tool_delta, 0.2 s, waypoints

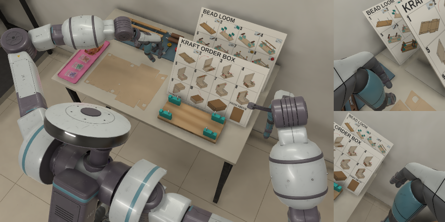R 331 941 547, -1 100 0, 47 0 88, 119, tips 21 -14 152, 30 130 154, 6 130 155. L -108 1162 1045, 12 98 -16, -78 -1 -63, 4, tips 21 -40 153, 24 -76 155, 9 -54 93. Base. Camera 2068, -4 85 53, 100 5 0

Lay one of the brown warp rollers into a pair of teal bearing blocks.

R500500501500499500500t500500500i500500500 L461383522507504472501t500500500i500500500m500500500 B500500500
